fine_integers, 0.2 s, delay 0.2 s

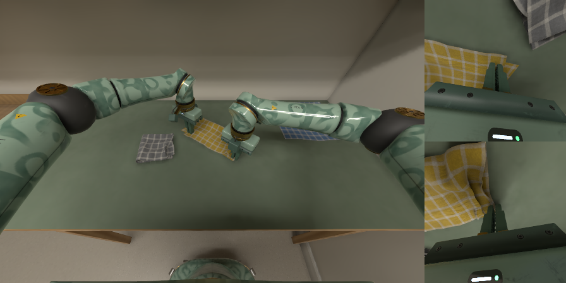R 491 -87 815, -1 1 -100, -59 -81 0, 4. L 624 95 815, -1 -1 -100, 58 81 -2, 3. Base. Head 0 50. Camera 193 0 1254, 64 0 -77, 0 -100 0
49092,-8678,81453,-29788,9721,164,392,62377,9450,81484,-9624,-29802,225,344,0,0,0,4,8743

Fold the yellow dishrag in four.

49133,-8680,81185,-29797,9724,174,700,62842,9715,81299,-9619,-29794,235,672,1,-1,-3,6,8741
